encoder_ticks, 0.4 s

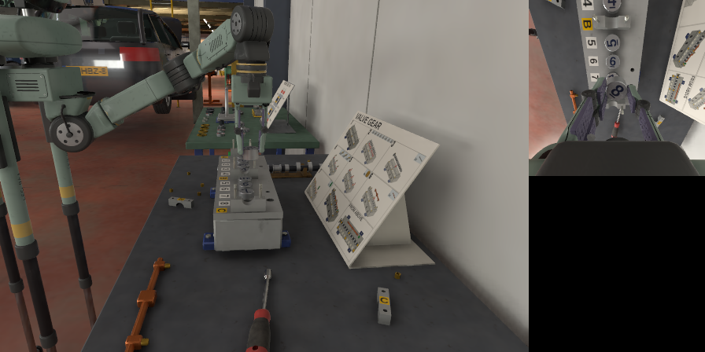R joints -7 117 84 67 67 106 25, 723 -292 229, 0 0 -100, 100 1 0, 33. Torso joints 602. Base. Camera 681 -1053 418, 9 94 -33, 100 -9 2
1970,3375,2999,2809,2811,3252,2331,33,602,0,0,2048

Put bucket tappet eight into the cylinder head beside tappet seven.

2032,3323,3042,2834,2846,3184,2272,27,602,0,0,2048
